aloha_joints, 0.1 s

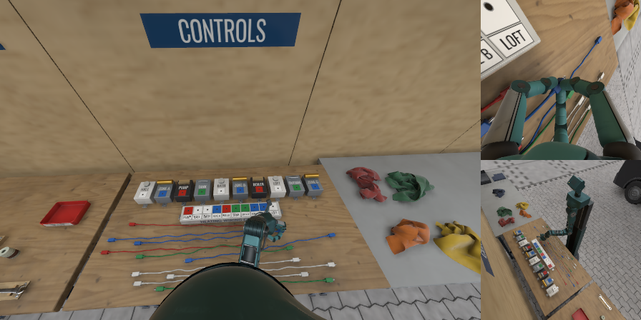R joints 22 -7 115 -9 -69 120, 358 -238 54, -7 -71 -70, -90 -26 36, 8, tips 0 -15 151, 6 4 148, -13 7 151. Torso joints 753. Base. Camera 109 -12 800, 69 -11 -72, -16 -99 0
[0.385, -0.131, 2.012, -0.160, -1.205, 2.095, 0.06, 0.000, -0.015, 0.151, 0.006, 0.004, 0.148, -0.013, 0.007, 0.151, 0.753, 0.000, 0.000, 0.000]

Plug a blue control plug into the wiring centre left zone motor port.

[0.382, -0.131, 2.013, -0.163, -1.206, 2.099, 0.00, 0.000, -0.009, 0.148, 0.007, 0.004, 0.148, -0.005, 0.000, 0.146, 0.753, 0.000, 0.000, 0.000]
